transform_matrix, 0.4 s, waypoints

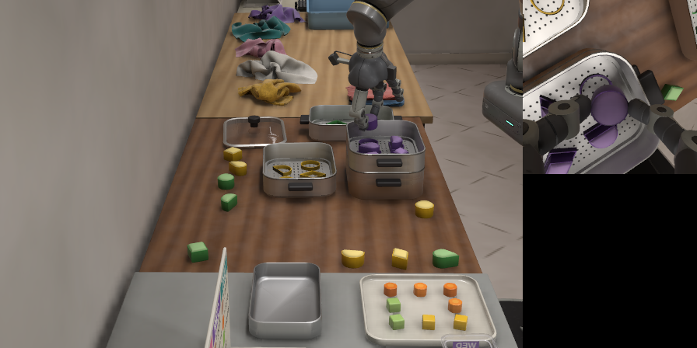R 424 -123 143, -9 -26 -96, -66 -70 26, 35, tips 0 -30 176, 30 104 172, 0 28 178, -30 106 171. Base. Camera 972 1703 788, -14 -91 -39, -99 16 -2
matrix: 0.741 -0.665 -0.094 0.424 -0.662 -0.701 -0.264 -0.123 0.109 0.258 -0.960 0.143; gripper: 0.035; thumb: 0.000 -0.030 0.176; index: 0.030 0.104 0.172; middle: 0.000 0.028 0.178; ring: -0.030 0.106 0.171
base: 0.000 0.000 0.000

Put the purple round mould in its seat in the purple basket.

matrix: 0.753 -0.652 -0.090 0.427 -0.649 -0.713 -0.266 -0.117 0.109 0.258 -0.960 0.123; gripper: 0.021; thumb: 0.000 -0.027 0.175; middle: 0.000 0.022 0.176; ring: -0.030 0.104 0.172
